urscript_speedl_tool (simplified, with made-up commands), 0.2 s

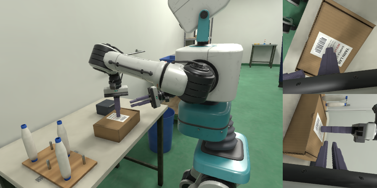R -71 383 918, -95 16 -27, -19 -98 9, 13. L -152 422 859, 0 100 0, -99 0 -17, 0. Base. Camera 515, -1 33 94, 100 4 0

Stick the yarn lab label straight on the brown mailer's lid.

right: speedl(in_tool([0.000, 0.000, 0.000, 0.00, 0.00, 0.00]), a=5)
right: rq_move(229)
left: speedl(in_tool([0.064, -0.091, -0.029, 0.00, 0.00, 0.00]), a=5)
left: rq_move(255)
set_base([0.000, 0.000, 0.00])
